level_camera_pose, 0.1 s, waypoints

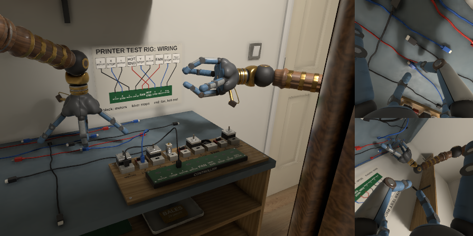R 40 198 880, -99 1 -15, -1 -100 0, 24, tips 0 -22 179, 146 0 158, 0 22 179, -144 0 159. L -333 422 832, 0 100 -1, -29 0 96, 28, tips 0 24 179, 146 0 157, 0 -24 179, -146 0 158. Base. Camera 451, 0 37 93, 100 -1 0
R510549470401501485499400500024t500500500i500500500m500500500r500500500 L417605458500600499471500596028t500500500i500500500m500500500r500500500 B500500500

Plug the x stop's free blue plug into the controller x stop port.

R510549470401500485500400500025t500499499r498500498 L417611458500600500469500595028t500499500 B500499500
